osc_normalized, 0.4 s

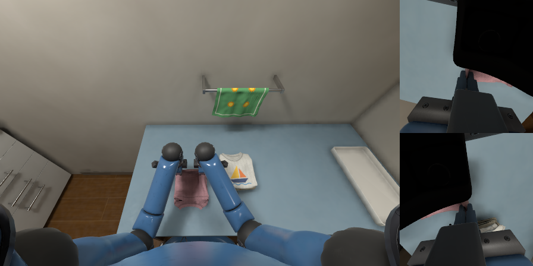R 444 -19 72, 13 0 -99, 99 1 13, 6. L 443 104 72, 13 0 -99, -99 1 -13, 6. Base. Head 0 52. Camera 106 0 801, 62 0 -78, 0 -100 0

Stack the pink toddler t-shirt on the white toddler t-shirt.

[0.046, -0.003, 0.267, 0.005, -0.278, 0.001, 1.00, 0.044, 0.002, 0.267, -0.001, -0.277, -0.001, 1.00, 0.000, 0.000, 0.000, 0.000, 0.000]
